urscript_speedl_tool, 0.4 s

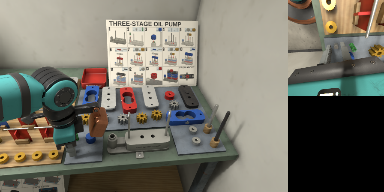R -192 486 341, 0 100 0, -30 0 95, 28. Camera 512, 3 63 78, 100 -5 0

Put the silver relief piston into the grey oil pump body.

speedl(in_tool([0.001, -0.002, 0.001, 0.00, 0.00, 0.02]), a=5)
rq_move(235)
